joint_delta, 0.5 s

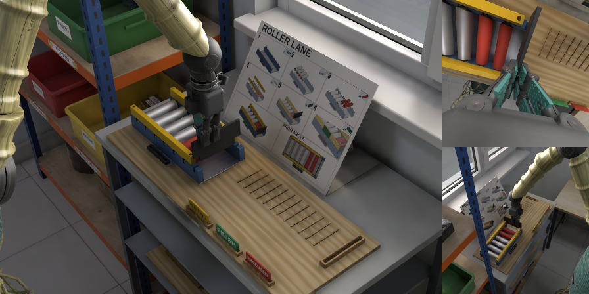R joints 152 4 -16 122 7 -30 -6, 595 -370 136, 0 0 -100, -28 -96 0, 6. Torso joints 599. Camera -384 -1183 1128, 61 48 -63, 59 -81 -5

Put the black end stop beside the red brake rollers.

R496502501500500506500494
